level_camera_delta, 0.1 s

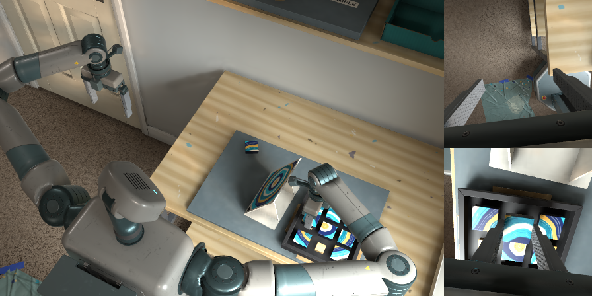R 281 1505 776, 0 100 0, 46 0 89, 49. L -388 1277 1083, 0 100 0, 89 0 -46, 128. Base. Camera 1578, -1 82 58, 100 1 0

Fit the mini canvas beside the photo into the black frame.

R500501500500500500495 L500500500 B500500500
